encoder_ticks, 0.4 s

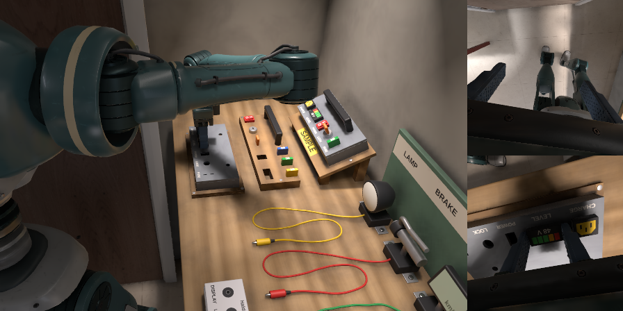R joints 80 60 -100 109 -101 74 -56, 418 -275 57, 1 0 -100, 95 30 0, 47. L joints 112 58 -85 134 -65 99 -101, 293 196 299, 0 0 -100, 0 -100 0, 110. Torso joints 458. Base. Camera -404 -463 650, 78 10 -61, 14 -99 2
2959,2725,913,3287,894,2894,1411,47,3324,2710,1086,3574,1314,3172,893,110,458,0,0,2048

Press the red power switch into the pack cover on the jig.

2959,2725,913,3287,894,2894,1410,62,3324,2710,1086,3574,1314,3171,894,110,458,0,0,2048
